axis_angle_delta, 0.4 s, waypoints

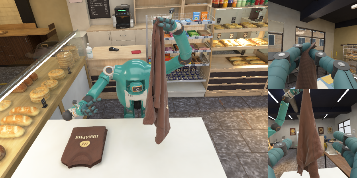R 587 -209 1268, 8 90 42, 100 -8 -1, 79, tips 0 -49 146, 12 48 146, -12 48 146. L 572 150 1727, 78 -52 34, -55 -83 0, 0, tips 0 2 145, 12 -10 150, -12 -13 143. Base. Camera 1429 87 1910, -84 -7 -54, -4 100 -5

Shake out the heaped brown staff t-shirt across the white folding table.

right position: -0.8 1.8 -2.2; rotation: 0.54 0.07 0.84 3.7; gripper: 7.0; thumb: 0.0 0.4 0.0; index: 0.0 -0.5 0.0; middle: 0.0 -0.5 0.0
left position: -1.0 -0.6 0.2; rotation: -0.20 -0.19 -0.96 6.6; thumb: 0.0 -2.5 -1.7; index: 0.0 3.2 -1.6; middle: 0.0 0.9 -0.3
base: 0.0 0.0 0.0
